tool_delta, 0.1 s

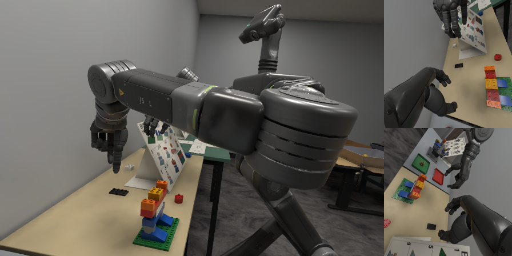R -109 136 659, -23 96 14, -48 1 -88, 49, tips 15 14 125, 24 79 125, 6 78 125, -10 40 66, -21 39 59. L -175 183 462, 0 100 -1, 44 0 -90, 49, tips 15 -15 124, 23 -79 125, 6 -78 125, -10 -40 66, -21 -39 60. Base. Camera 390, 2 16 99, 100 -10 0

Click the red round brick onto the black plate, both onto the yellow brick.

R457440494504506511501t500500500i500499500r500500500l500500500 L562460511500501513499t500500500i500499500m500500500r500500499l500501499 B500500500
